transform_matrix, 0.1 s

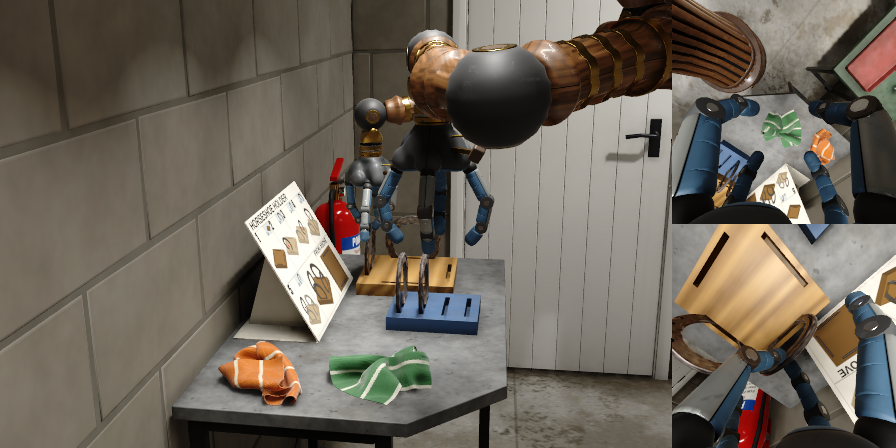R 692 -519 153, 0 0 -100, 100 1 0, 2, tips 0 -9 178, 116 0 177, 0 12 178, -116 0 177. L 470 189 331, -2 2 -100, 5 100 2, 100, tips 0 60 179, 59 0 179, 0 -60 179, -59 0 179. Base. Camera 364 1432 682, 20 -94 -26, -98 -20 -3
right matrix: -0.013 1.000 0.004 0.692 1.000 0.013 -0.005 -0.519 -0.005 0.004 -1.000 0.153; gripper: 0.002; thumb: 0.000 -0.009 0.178; index: 0.116 0.000 0.177; middle: 0.000 0.012 0.178; ring: -0.116 0.000 0.177
left matrix: -0.999 0.051 -0.019 0.470 0.050 0.998 0.024 0.189 0.021 0.023 -1.000 0.331; gripper: 0.100; thumb: 0.000 0.060 0.179; index: 0.059 0.000 0.179; middle: 0.000 -0.060 0.179; ring: -0.059 0.000 0.179
base: 0.000 0.000 0.000

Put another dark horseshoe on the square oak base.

right matrix: -0.013 1.000 0.004 0.692 1.000 0.013 -0.005 -0.519 -0.005 0.004 -1.000 0.149; gripper: 0.000; thumb: 0.000 0.015 0.160; index: 0.116 0.000 0.176; middle: 0.000 -0.022 0.150
left index: 0.060 0.000 0.179; ring: -0.060 0.000 0.179
